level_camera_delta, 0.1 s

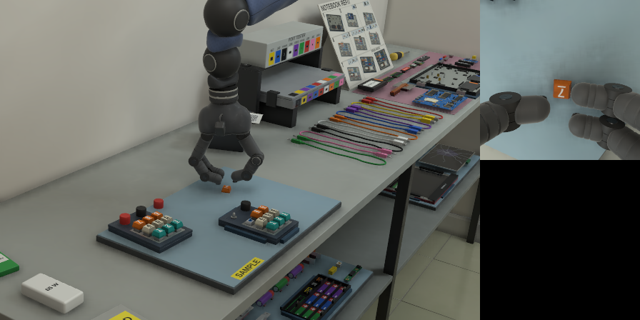R 17 616 1431, 11 99 -1, -98 11 16, 17, tips 0 -20 159, 15 19 160, -15 19 160. Base. Camera 654, 3 37 93, 100 -7 0

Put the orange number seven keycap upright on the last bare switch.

R502511500500499500499t500500500i500501500m500500500 B500500500
